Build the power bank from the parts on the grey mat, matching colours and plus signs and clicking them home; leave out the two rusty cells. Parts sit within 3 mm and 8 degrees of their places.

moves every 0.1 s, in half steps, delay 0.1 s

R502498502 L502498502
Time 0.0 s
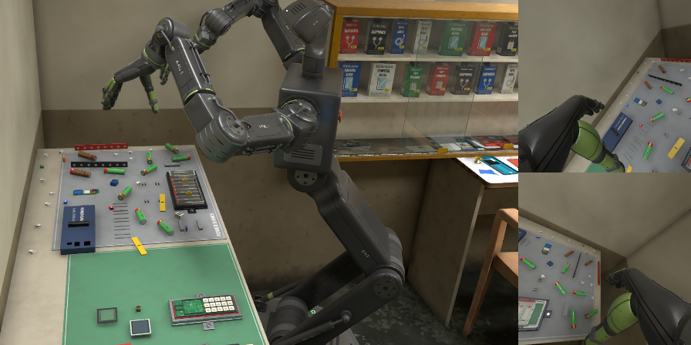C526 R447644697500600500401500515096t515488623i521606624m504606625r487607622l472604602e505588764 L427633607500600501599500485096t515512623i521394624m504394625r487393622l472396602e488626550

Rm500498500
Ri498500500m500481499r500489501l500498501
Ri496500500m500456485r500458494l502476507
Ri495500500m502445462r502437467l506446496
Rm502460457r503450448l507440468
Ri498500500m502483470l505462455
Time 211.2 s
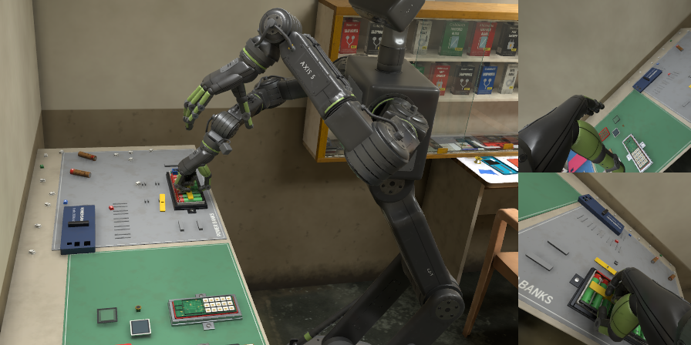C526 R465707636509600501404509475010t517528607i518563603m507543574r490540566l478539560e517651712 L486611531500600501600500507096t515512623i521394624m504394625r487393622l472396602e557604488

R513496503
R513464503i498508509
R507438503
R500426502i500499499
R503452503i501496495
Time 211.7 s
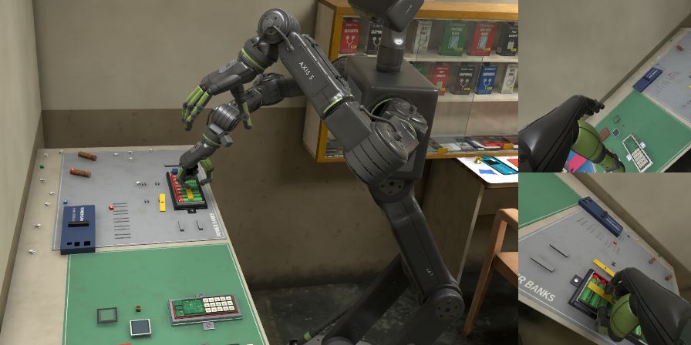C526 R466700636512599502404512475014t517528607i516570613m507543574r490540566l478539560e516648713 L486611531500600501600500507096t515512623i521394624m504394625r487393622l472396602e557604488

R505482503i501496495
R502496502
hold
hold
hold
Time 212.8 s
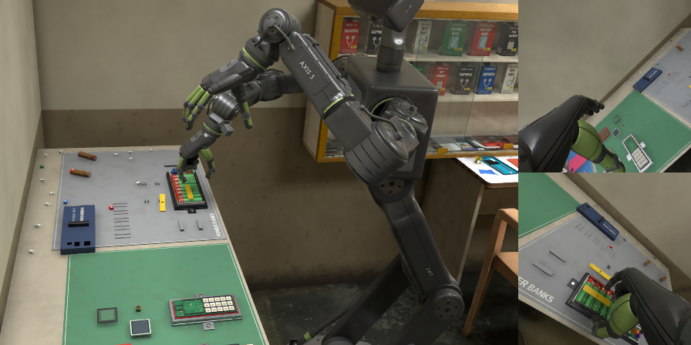C526 R467694637512599503404513475043t517509623i514591625m507543574r490540566l478539560e515646713 L486611531500600501600500507096t515512623i521394624m504394625r487393622l472396602e558604488

Rt498491499i501506499
Rt498497499
Ri500502499
R496498499500500502500t500511501i500494501
R476498491499504504500t500516501i500483501
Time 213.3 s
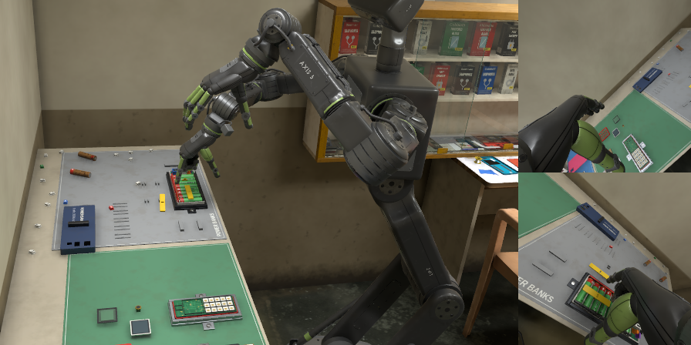C526 R467694637512599503404513475071t515488623i515605624m507543574r490540566l478539560e515646713 L486611531500600501600500507096t515512623i521394624m504394625r487393622l472396602e558604488

R453498480498506509500t500515501i500484501e479496470
R428498469496508511500t500512500i500487500
R417502465497510513500t500513500i500487500
R425522467499508513500t500513500i500487500
R446536477498506511500t500511500i500488500
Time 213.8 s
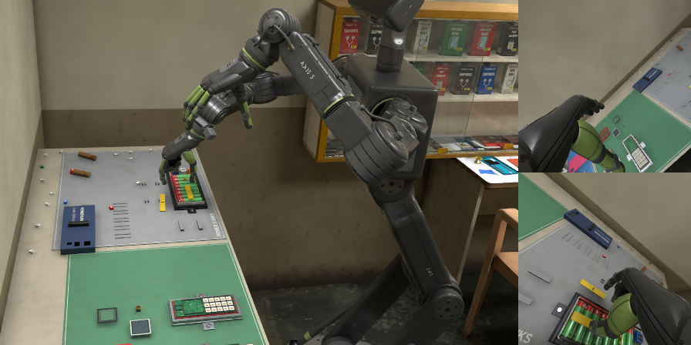C526 R451694630505600500402505481038t515510625i515583625m507543574r490540566l478539560e510646704 L486611531500600501600500507096t515512623i521394624m504394625r487393622l472396602e558604488

R473528490t500509500i500488500
R494508499499502504500t500509500i500496500
Rt500507500i500495500
Rt500502499i500496499l501500499
Rt500505498i501490498m500500497r500500497l501500497
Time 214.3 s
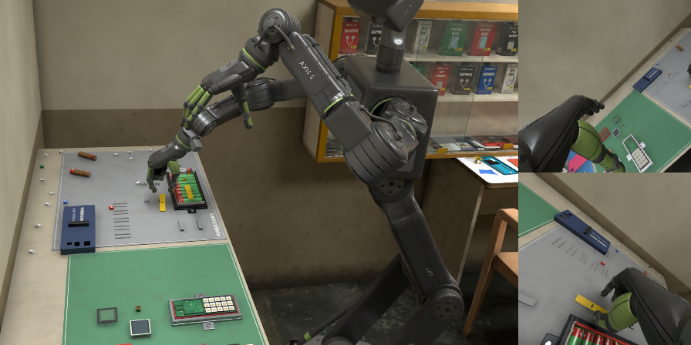C526 R444700627500600500401500484016t515525625i515569625m507543574r490540566l478539560e508649698 L486611531500600501600500507096t515512623i521394624m504394625r487393622l472396602e558604488

Rt500502500i500499500m499500500r500501500l501500500
R502506500509500502500t500506499i500497499m500500499r500501499l500500499
R503520495519500504500t499497501i499504501m500500502r500500502l500500502
R503530493519500504500t500501500i500498500m500501500r500500501l500500501
R502534498t500498501i500503501m500501501
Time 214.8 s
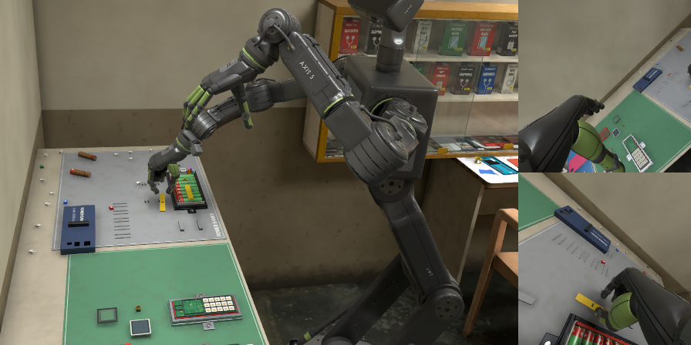C526 R444702627499600507401500484008t515530624i516563624m507543573r490540565l479539559e507649695 L486611531500600501600500507096t515512623i521394624m504394625r487393622l472396602e558604488

R502530502502500502500
R503522503m500500501
R502512502i499501500
R502506502t500502500i499500500
Rt500506500i500496500
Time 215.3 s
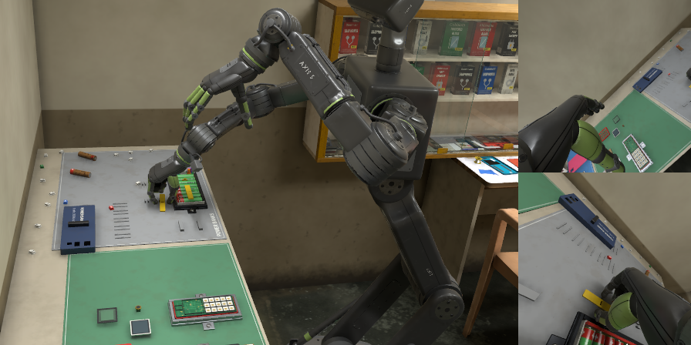C526 R444709626497599511401499484012t515527624i516566625m507544574r490540566l479539560e508652692 L486611531500600501600500507096t515512623i521394624m504394625r487393622l472396602e558604488

hold
Rt500506500i500496500
Rt500507499i500496500
Rt501507499i500496500
Rt501507499i501495500
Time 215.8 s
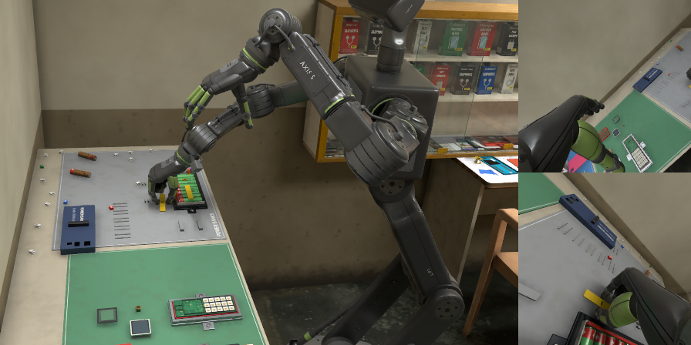C526 R444709626497599511401499484006t514532625i515561625m506544574r490540566l479539560e508652692 L486611531500600501600500507096t515512623i521394624m504394625r487393622l472396602e558604488

Rt501504499i500497499
Rt501508498i501493498m500500498r500500498l500501498
Rt501510497i501492497m500500497r500500497l501500497
Rt502511497i502491497m500500497r500500497l501500497
Rm500500497r500500497l501501497
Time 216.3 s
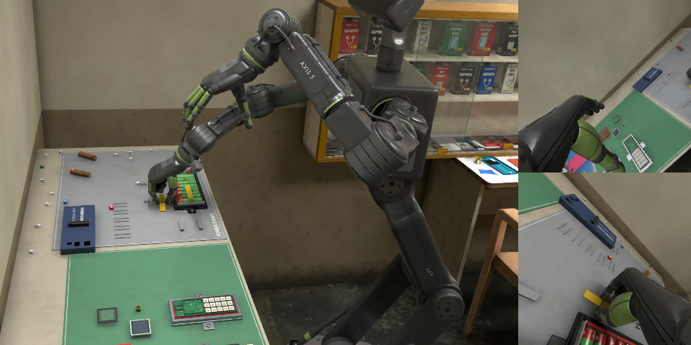C526 R444709626497599511401499484003t514534625i516559625m507544573r490540564l479539558e508652692 L486611531500600501600500507096t515512623i521394624m504394625r487393622l472396602e558604488

Rm500500497r500500497l501500498
Rm500500497r500500497l500500498
Rm500500497r500500497l500500498
hold
R503484503m500500497r500501497l500501498e494488501
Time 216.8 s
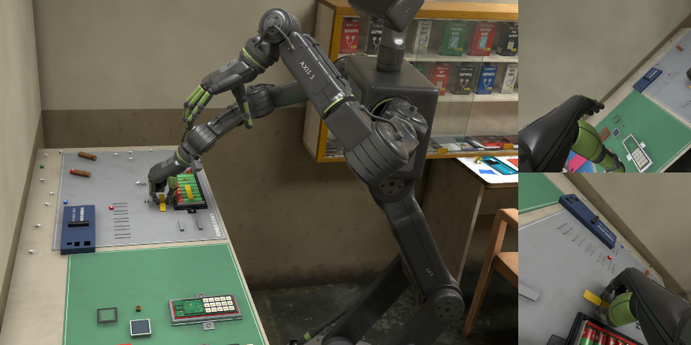C526 R444709626497599511401499484003t514534625i516559625m507544568r490540560l479540554e508652692 L486611531500600501600500507096t515512623i521394624m504394625r487393622l472396602e558604488

R503458503e491476506
R509444523498498500500i500494498m500500497
R520448555496496499500t500503499r500501499l500501499
R533466583491494498500t499499501i499502502m500499509r500499509l500498508
R526484562493494497500
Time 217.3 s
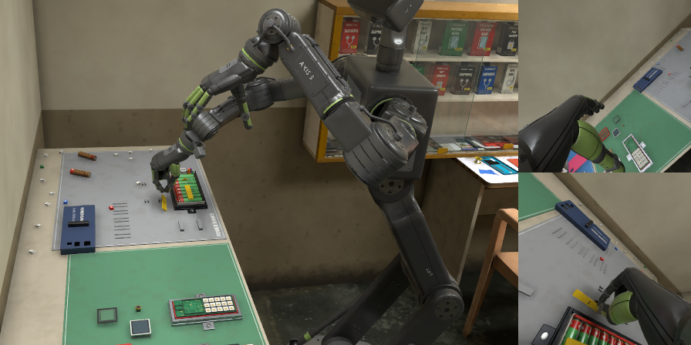C526 R445700631497599510402499483000t516541623i517553623m507544564r490541557l478541552e508648700 L486611530500600501600500507096t515512623i521394624m504394625r487393622l472396602e558604488

Rt500501501i500499501
Rt500502501i500496501
Rt500503500i500496500
Rt501503499i501496499l501501499
Rt501509497i502491497m500500498r500500497l501501498
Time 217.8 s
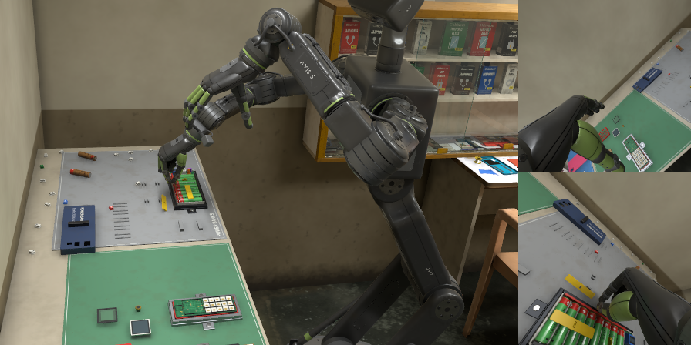C526 R448698639498600507402500480000t515541625i516554626m507543574r490540566l478539560e512647708 L486611531500600501600500507096t515512623i521394624m504394625r487393622l472396602e558604488

R503496503t501505498i501495498m500500497l501500497
R501498496496500501500t500505499m500500497r500500497l500500497
R499502478489502498500m500500497r500500497
R497506458487504497500r500501498l500501498
R495510438m500501498
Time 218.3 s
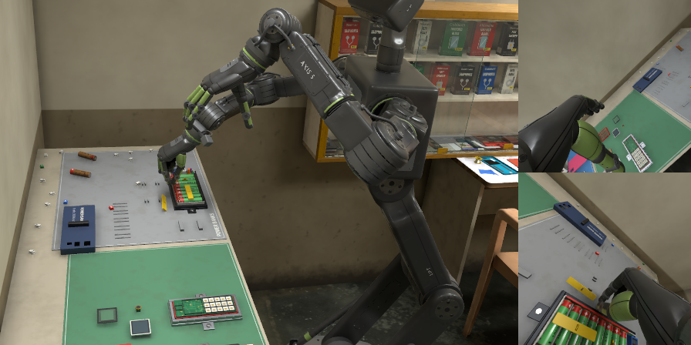C526 R448699636499600503402500481000t515542625i517553626m507543570r490540562l479539556e512648707 L486611531500600501600500507096t515512623i521394624m504394625r487393622l472396602e558604488

R495516429t501504498r500501499
R497522441
R500522461i501496499
R500520484
R502516500
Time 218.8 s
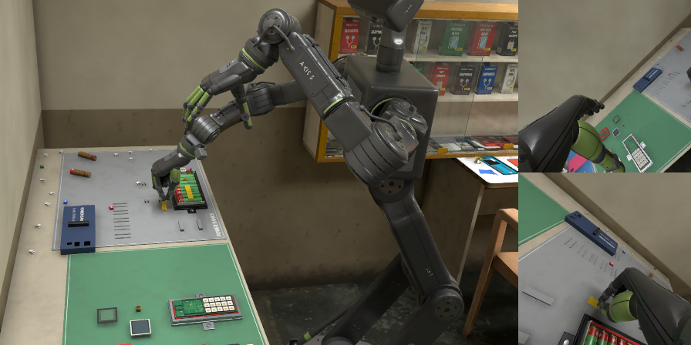C526 R447704620500600500402500482000t515542624i517553626m507544568r490541561l479540555e508652694 L486611530500600501600500507096t515512623i521394624m504394625r487393622l472396602e558604488

R501512504t500503499
R501510504
R500510502
R502508500
R503504495
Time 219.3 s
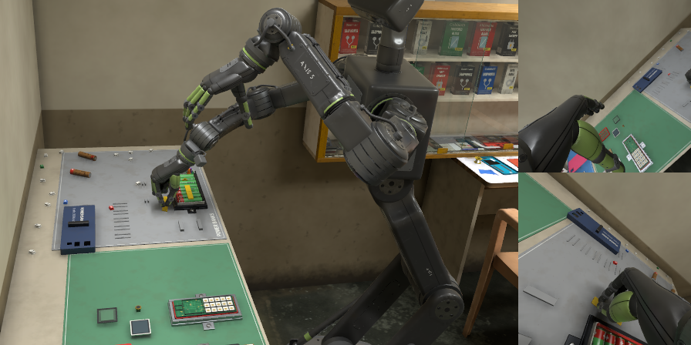C526 R446708620500600500402500482000t515541624i517553626m507544568r490541561l479540555e509654693 L486611531500600501600500507096t515512623i521394624m504394625r487393622l472396602e558604488

R504500491e496496491
R505500485e493496485
R503500477
R504500472
R504500471i500497499
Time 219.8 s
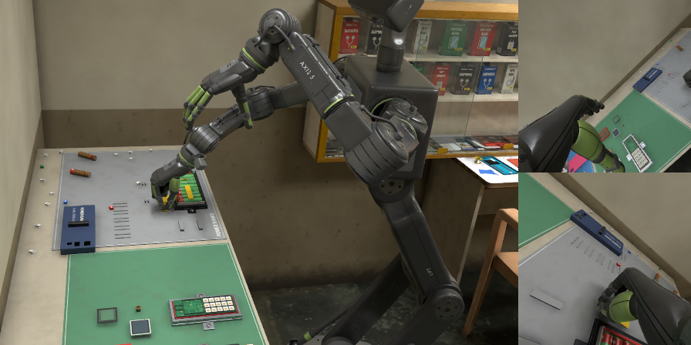C526 R447708616500600500402500482000t515541624i517552626m507544568r490541561l479540555e508654690 L486611531500600501600500507096t515512623i521394624m504394625r487393622l472396602e558604488

R505498468
R506498472
R505498476
R504498481i501497499
R501496487
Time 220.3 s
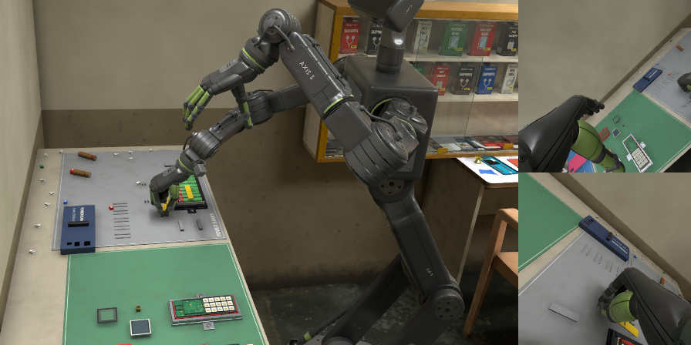C526 R448709608500600500402500482000t515541624i517553626m507544568r490541561l479540555e507655683 L486611531500600501600500507096t515512623i521394624m504394625r487393622l472396602e558604488

R503492493
R502484500
R499476506
R496466519
R494462528
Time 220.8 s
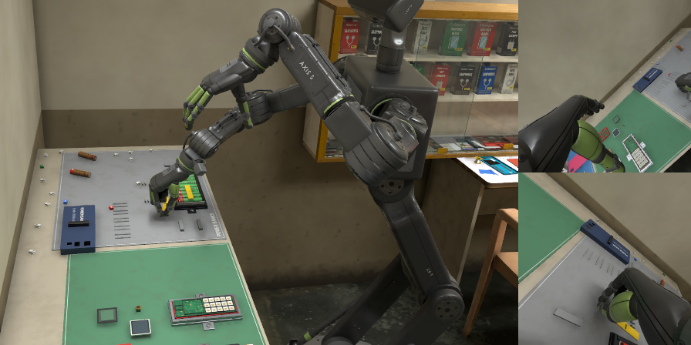C526 R448706606500600500402500482000t515541624i517553626m507544568r490541561l479540555e506654681 L486611531500600501600500507096t515512623i521394624m504394625r487393622l472396602e558604488

R492468530e498480527
R492480528
R496490517
hold
hold
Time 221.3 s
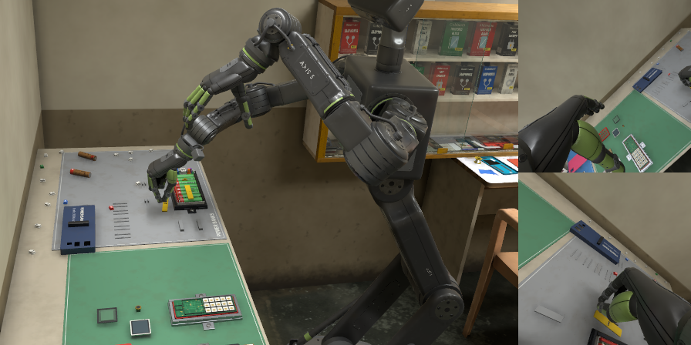C526 R446700613500600500402500482000t515541624i517553626m507544568r490541561l479540555e505650687 L486611531500600501600500507096t515512623i521394624m504394625r487393622l472396602e558604488

R504502507498502500500t500503499
R504504518498506502500t500500499i500500499m500500501r499500501l500500501
R504508526498508502500t500492500i499508501m500499503r500500502l500500502
R504512528498510502500t500486500i498514500m500500505r500501503
R505518523498508502500t500487500i498513500m500500505r500501503l500500502
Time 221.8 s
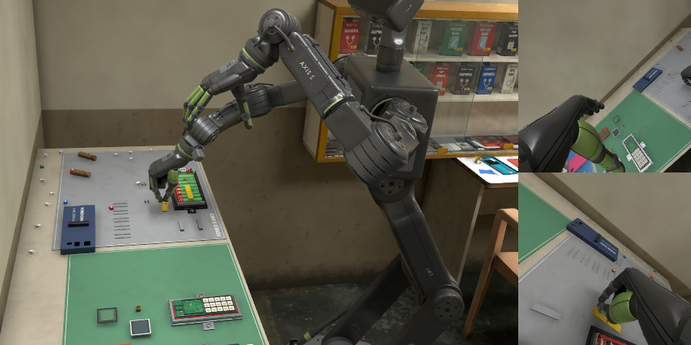C526 R446701615499600499401499485000t515539624i517555625m507544569r490541562l479540556e506651689 L486611531500600501600500507096t515512623i521394624m504394625r487393622l472396602e558604488

R504520518500506502500t500492500m500500502r500500502l500500502
R503522512i499503500m499500501
R503520505r500499501
R502518502l500499501
R502514502t500501500r500499501
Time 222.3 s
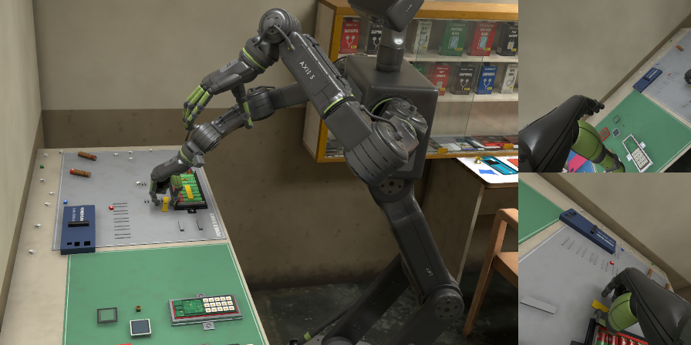C526 R446707619498600499401497490014t515527624i515567626m506544574r490541565l478540558e509654691 L486611531500600501600500507096t515512623i521394624m504394625r487393622l472396602e558604488

R502510502
R502506502t500502501i500495500
Rt500502501l501500500
Rt500503501i501494500
Rt500504500i501494500
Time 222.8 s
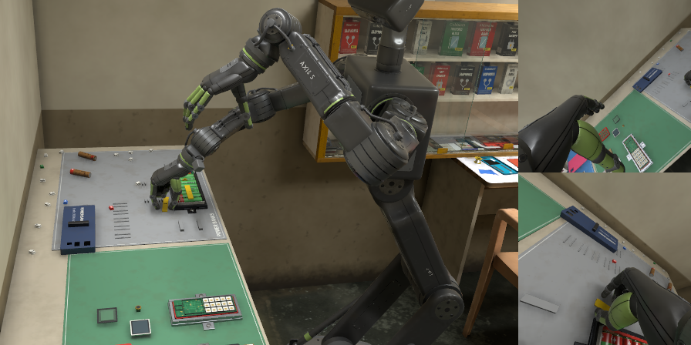C526 R446709619498600499401497490009t515530624i515564626m506544574r490540566l478539559e509656690 L486611531500600501600500507096t515512623i521394624m504394625r487393622l472396602e558604488

Rt500505500i500494500
Rt500506500i500494500
Rt501507500i501493500
Rt501508499i501493499
Rt501505499i501496499
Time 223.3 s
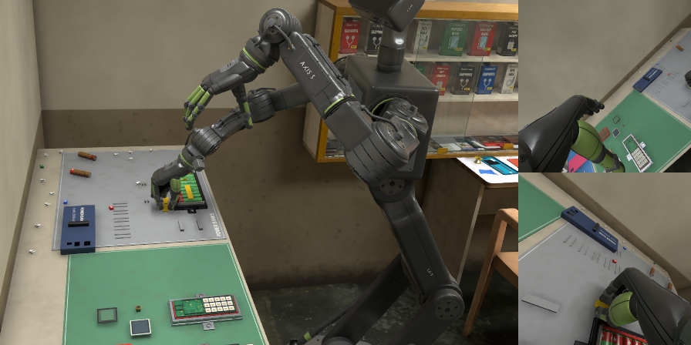C526 R446709619498600499401498490002t515533625i516556626m506544574r490540566l479539559e509656690 L486611531500600501600500507096t515512623i521394624m504394625r487393622l472396602e558604488

Rt501509497i501493497m501500499r500500499l500500499
Rt501511497i501492497m501500497r500500497l500500497
Rt501511497i501492497
Rm500500497r500500497l501500497
Rm500500497r500500497
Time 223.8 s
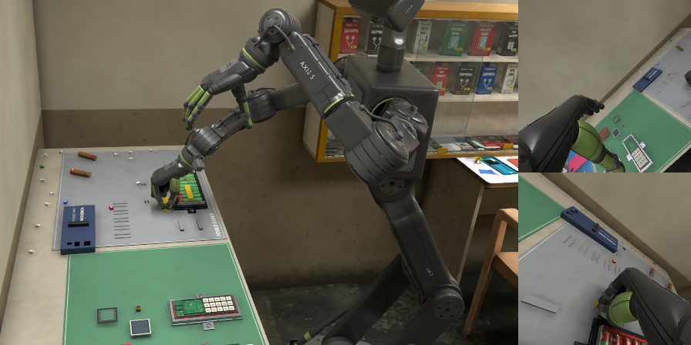C526 R446709619498600499401497490000t515538624i517551625m507544572r490540563l479539557e509655690 L486611531500600501600500507096t515512623i521394624m504394625r487393622l472396602e557604488

Rm500500497l500501498
Rm500500497r500500497l500500498
R502504502
R502502498m500500497r499501498l500501498
R503502495
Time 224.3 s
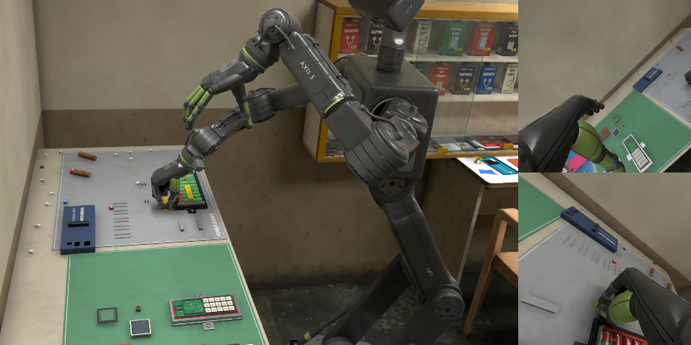C526 R446709619497600499401497490000t515538624i517551625m507544567r491540559l479540554e509656690 L486611531500600501600500507096t515512623i521394624m504394625r487393622l472396602e558604488

R504502491
R504502491m500501499r500501499
R503502493
R503502495
hold
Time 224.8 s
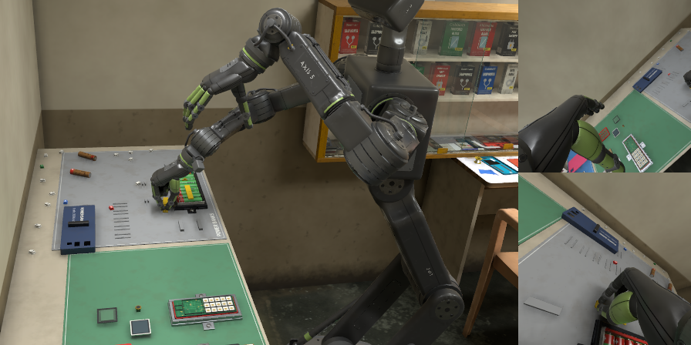C526 R446709617497600499401497490000t514538624i517551625m507545564r490541558l479541552e509656689 L486611531500600501600500507096t515512623i521394624m504394625r487393622l472396602e558604488

hold
hold
R503502493
R503502487
R504502479e494498481
R504502472e492498475
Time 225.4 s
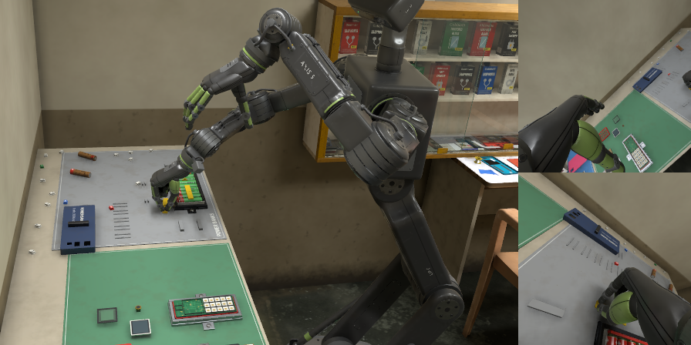C526 R446709616497600499401497490000t514538624i517551625m507545564r490541558l479541552e508656688 L486611531500600501600500507096t515512623i521394624m504394625r487393622l472396602e558604488

R503502467e494500471
R503502469
R506502470
R505502474
R504502481
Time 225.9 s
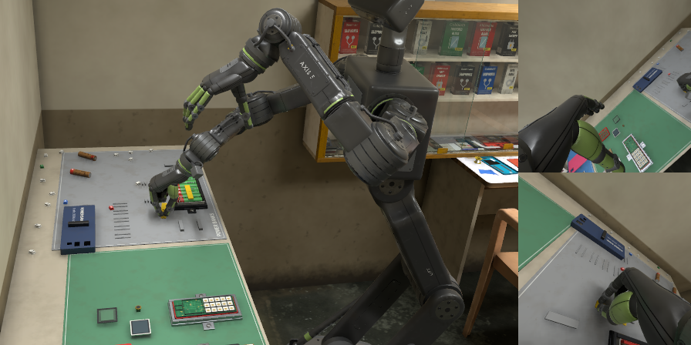C526 R446709608497600500401497490000t513538624i517551625m507545564r490541558l479541552e507655681 L486611531500600501600500507096t515512623i521394624m504394625r487393622l472396602e558604488

R503502487
R503496495
R504488501
R501474514500500498500
R500462527499502496500r500501499
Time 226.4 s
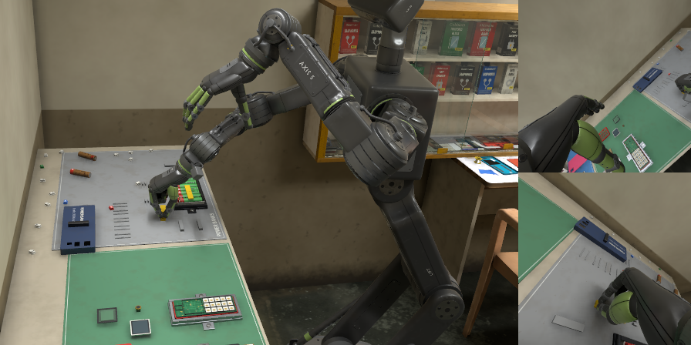C526 R447708606498600499401498490000t515539624i517550625m507545564r490541558l479541552e506655679 L486611531500600501600500507096t515512623i521394624m504394625r487393622l472396602e558604488

R500464537499500496500
R501474541r500501500
R502486526
hold
hold
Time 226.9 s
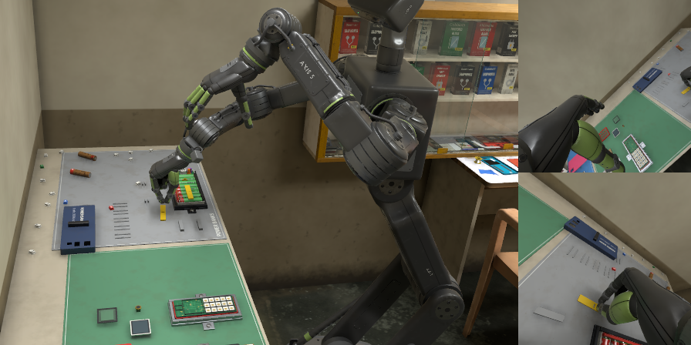C526 R447701614500600499401500490000t515539624i517550625m507545564r490542557l479541552e506652686 L486611531500600501600500507096t515512623i521394624m504394625r487393622l472396602e558604488

Rt501503499i501498499m500499501
Ri500498500r500499501l500500501
Rt500497501i499506502m500499502
Rt500481504i498519504m500500503r500500502
Rt500470503i497542501m500500506r500498503l500500502
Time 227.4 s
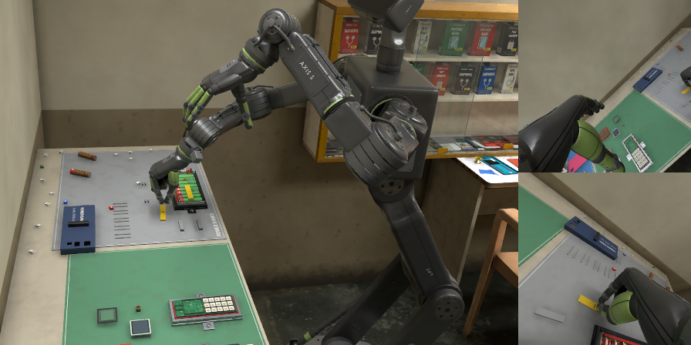C526 R447701613500600499401500490000t515538625i516554626m507544566r490542558l478541553e506652686 L486611531500600501600500507096t515512623i521394624m504394625r487393622l472396602e558604488

Rt501460499i499544497m500500506r500497504l500500503
Rt501467496m500500502r500497504l501498505
Rt500477496i501515497m499500502r500500502l501499504
Ri501511497m499500503r500500502l501499503
Rm500500503r500501501
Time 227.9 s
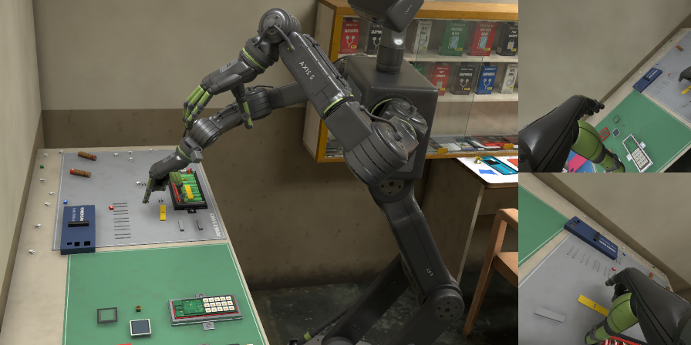C526 R446701613500600499401500490067t515490624i515599626m506544572r490539564l479539558e506652686 L486611531500600501600500507096t515512623i521394624m504394625r487393622l472396602e558604488

Rt500506501i500495500r500501502
R501500504t500515501i500488501
R499504506500496500500t500516498i500487499
R500506508t500512494i500488491
R499506506500496500500t500511487i500486482
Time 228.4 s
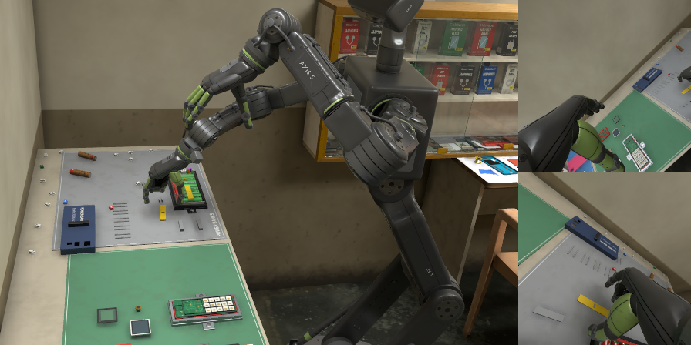C526 R446702614500600499401500488048t515504623i515590624m506544574r490540566l479539559e506653687 L486611531500600501600500507096t515512623i521394624m504394625r487393622l472396602e558604488

R499504504500494502500t501510485i501489485
R499504506t501512489i501490492
R501502506500498500500t501513494i501490498
Rt501510498i501495500
Rt501502499i501495500
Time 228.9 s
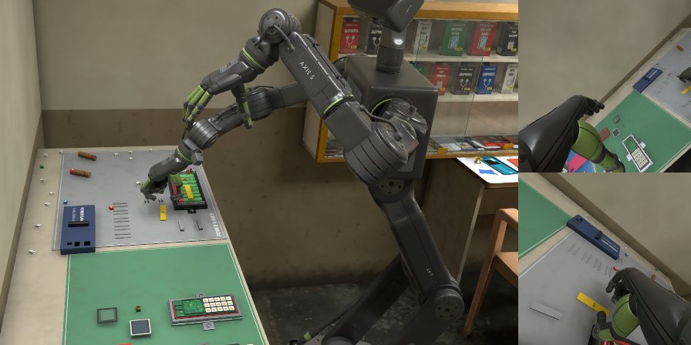C526 R446704615500600500401500485020t516522607i517571608m506544574r490540566l479539559e507653688 L486611531500600501600500507096t515512623i521394624m504394625r487393622l472396602e558604488

Rt500499500
Rt500499500
Rt500503500
R502500502t500500499i500498500
R500516502t501503500i499500500
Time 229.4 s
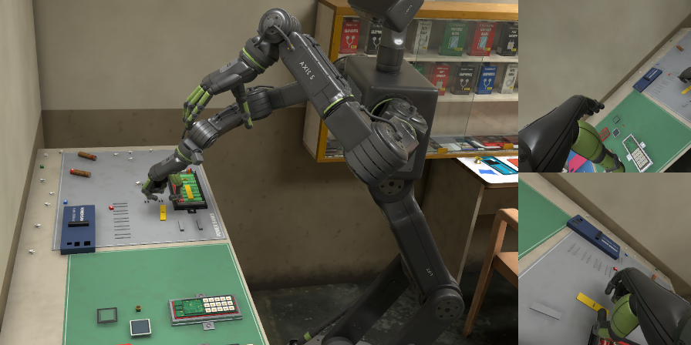C526 R446704615500600500401500485016t517525606i518567608m506544574r490540566l479539559e507653688 L486611531500600501600500507096t515512623i521394624m504394625r487393622l472396602e558604488

R500532502500498500500t500502499i500498499m500500499e502508491
R502538502t500502500i500501500m499500500e502508491
R502534502
R502526502
R502518502
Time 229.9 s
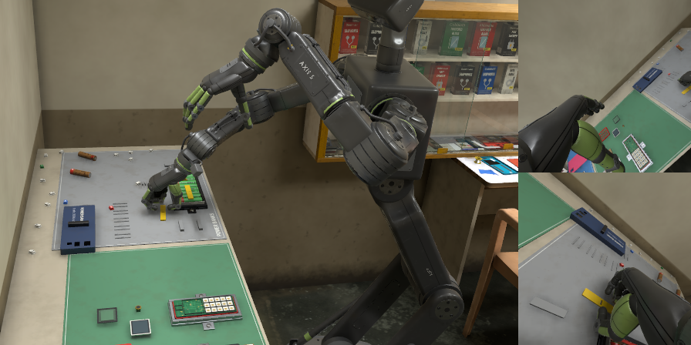C526 R445712615500600500401500484013t517527606i517567608m506544574r490540566l479539559e508655687 L486611531500600501600500507096t515512623i521394624m504394625r487393622l472396602e558604488

R502510502m501500500
R502506502t500504500i500495500
hold
R503504503t500504500
Ri500496500
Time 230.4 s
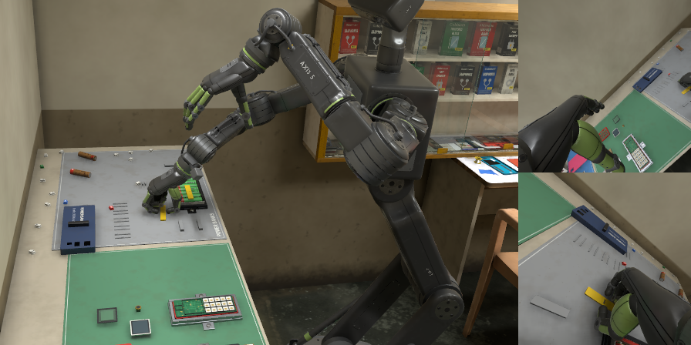C526 R445714615499600500401499484008t517530606i518564607m507544574r490540566l479539559e508657686 L486611531500600501600500507096t515512623i521394624m504394625r487393622l472396602e558604488

Rt500502500i500496500
Rt500502500i500496500
Rt500503500i500496501
Rt500503500i500496501
Rt501499500i500500501
Rt501501499i501498499m500500499r500500499l500500499
Rt501503498i501497498m500500497r500500497l500500497
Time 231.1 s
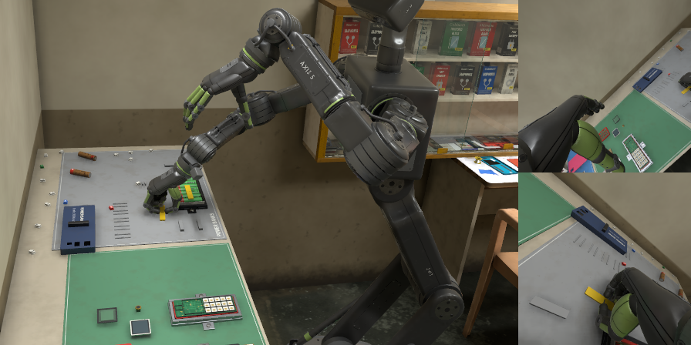C526 R445714615499600499401499484004t517533606i518559608m507544574r490540566l479539559e508656686 L486611531500600501600500507096t515512623i521394624m504394625r487393622l472396602e558604488

Rt500504498
Ri500496499m500500497r500500497l500500497
Rm500500497r500500497l500500498
Rt500504499m500500497l501501498
R503500503i501495498m500500497r500500497l501501498
